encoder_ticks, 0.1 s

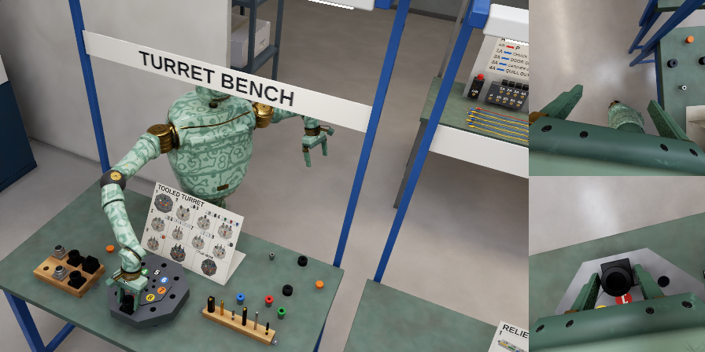R joints 97 58 -119 62 108 -69 81, 541 -565 121, 16 -23 -96, -81 -58 0, 58. L joints 74 86 -45 139 134 -126 112, 338 368 330, 31 11 -94, 30 -95 -1, 110. Torso joints 397. Base. Camera 1574 -718 1511, -65 43 -63, 50 86 7
3155,2704,696,2749,3275,1257,2974,58,2895,3029,1535,3626,3575,613,3322,110,397,0,0,2048

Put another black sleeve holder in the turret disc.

3178,2715,698,2769,3276,1230,2987,58,2895,3030,1535,3626,3575,614,3321,110,397,0,0,2048
